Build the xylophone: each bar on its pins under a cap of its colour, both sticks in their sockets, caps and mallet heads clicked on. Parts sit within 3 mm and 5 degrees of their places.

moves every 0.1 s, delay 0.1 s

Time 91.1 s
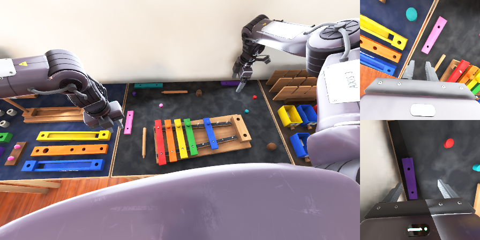C560 R571640388500600500502500400095e577543318 L432625314500600500591500541030e379527270

hold
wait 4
R500502499
R500507499
R500511499e493514503
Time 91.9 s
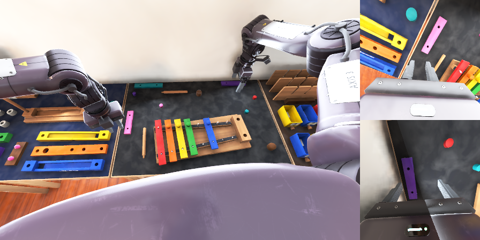C560 R571641388500600500502500400095e577544318 L432625314500600500591500541030e379527270

R500513499501501500460e493516502 Le501500501
R500510498501501500460
R500506498500500500460
R500504498
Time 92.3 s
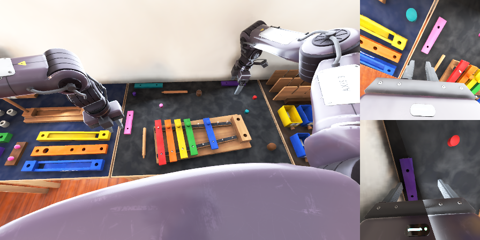C560 R571646388500600500501500400095e576548318 L432625314500600500591500541030e379527270

R499500498500500500460
R500499498500500500460
R500498498500500500460
R500499498501500500460
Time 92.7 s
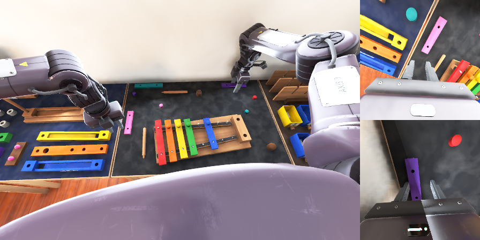C560 R571647388500600500501500400055e575549318 L432625314500600500591500541030e379527270

R499499498501500500460
R500499498500500500462
hold
hold
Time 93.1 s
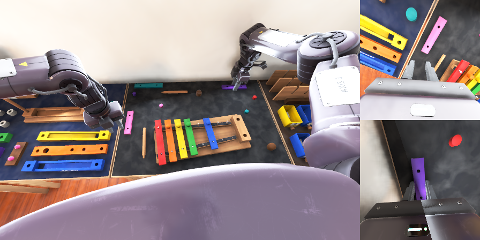C560 R571647388500600500501500400027e576549318 L432625314500600500591500541030e379527270

hold
R498490494500497500500
R495481488500493500500
R490471476500486500500
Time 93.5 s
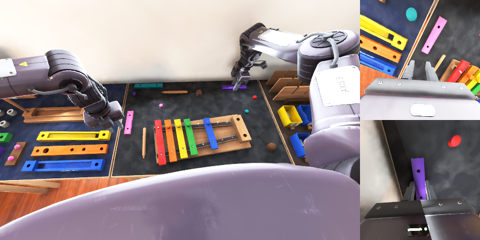C561 R570645387500600500505500400027e580545316 L432625314500600500591500541030e379527270

R485464464500478500500
R481469454500470500500
R477482447499464500500
R476493444499462500500
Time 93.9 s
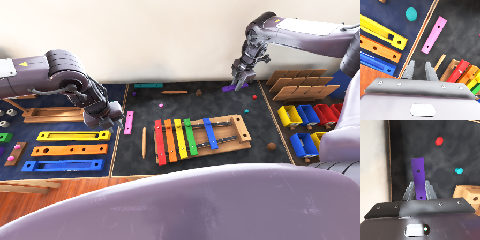C560 R565633374500600501535501406027e592537309 L432625314500600500591500541030e379527270

R475498444499462500500
R475500443499462500500
R475500443500462500500
R475499443500462501500
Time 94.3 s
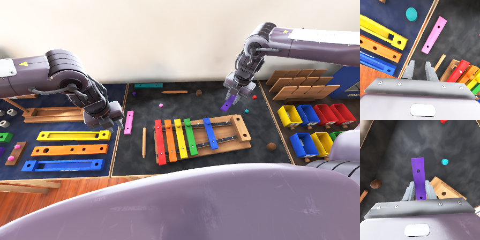C560 R554631349500600500581500441027e602535300 L431625314500600500591500541030e379527270

R475499443499462500500
R477500448499465500500
R480500455499470500500
R486500468499479500500
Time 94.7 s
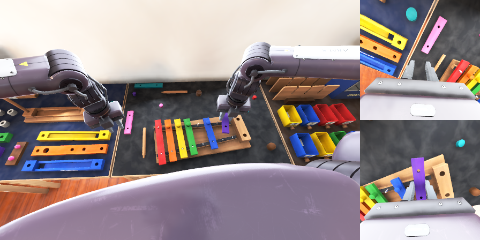C560 R543631326500600501600500495027e605535297 L432625314500600500591500541030e379527270

R493499483500489500500
R497499493500495501500
hold
R500500499
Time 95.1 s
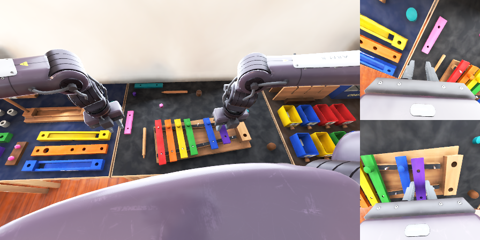C560 R539631317500600500599500517027e605535298 L432625314500600500591500541030e379527270

hold
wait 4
R500500500
hold
hold
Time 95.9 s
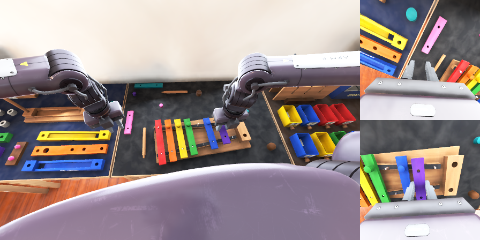C560 R539632317499600500599501516027e605536298 L432625314500600500591500541030e379527270

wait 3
R500502500
R499505500
R499509499
R500511499
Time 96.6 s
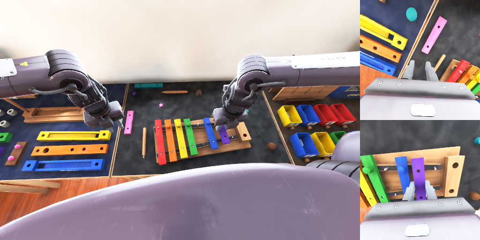C560 R539633317499600500599501516027e604536298 L432625314500600500591500541030e379527270

R500511499
R500509499500500500510
R500506499
R500503499
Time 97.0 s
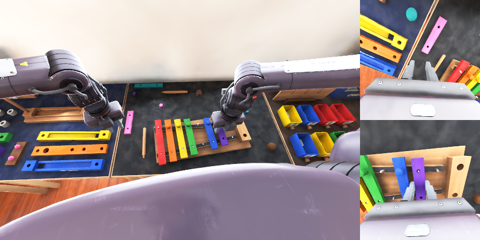C560 R539638317499600500599501517027e604538299 L432625314500600500591500541030e379527270

R500501499
hold
hold
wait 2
R500491500500500500496
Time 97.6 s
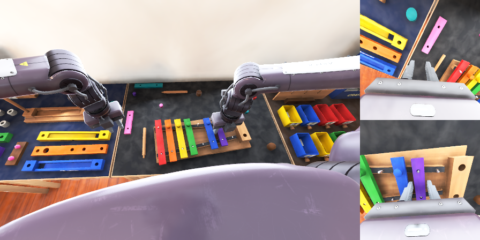C560 R539639317499600500599501517037e604538300 L432625314500600500591500541030e379527270

R502482502e501490497
R510479508
R520481517
R532489530
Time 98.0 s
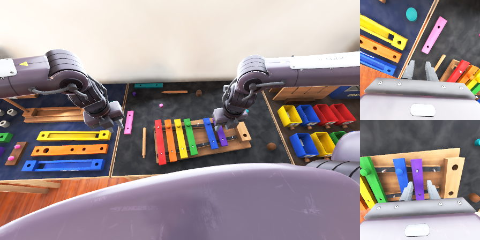C560 R542632320499600500599501517033e607535295 L432625314500600500591500541030e380527270

R541496539500499499500
R545499542
R545500543
R546502543501499500500e499498501
